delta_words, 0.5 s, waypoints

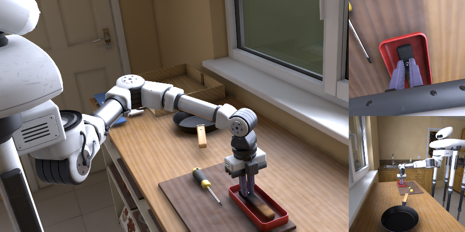R 129 712 1013, 1 100 0, 93 -1 36, 11. Base. Camera 760, -5 40 91, 99 12 0

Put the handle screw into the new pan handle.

R left 1 up 19 away 2 ccw 1 close 11 B500500500
